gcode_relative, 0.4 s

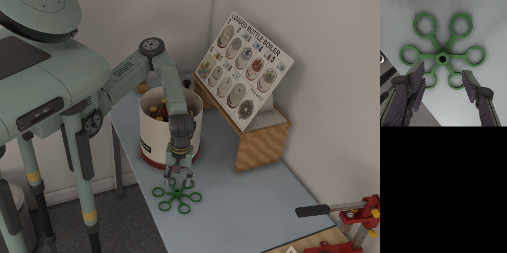R 365 -299 827, 0 0 -100, 49 -87 0, 54. Base. Camera -390 -830 1810, 65 43 -63, 59 -81 6

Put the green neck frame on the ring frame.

G91 G1 X7.3 Y5.9 Z-49.6 A0.1 B0.1 C-0.5 S35.5
